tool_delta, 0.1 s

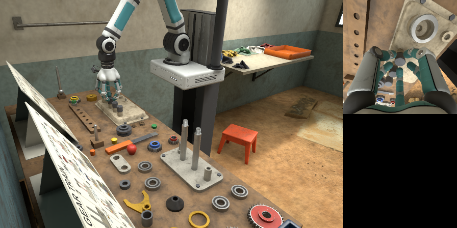R -284 482 1123, 0 100 0, 100 0 7, 37, tips 0 -26 147, 25 -8 146, 15 21 147, -16 21 147, -25 -8 147. Base. Camera 572, 2 45 89, 100 -4 0

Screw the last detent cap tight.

R501500503500500465494t500504500i496501500m498496500r503496500l504501500 B500500500
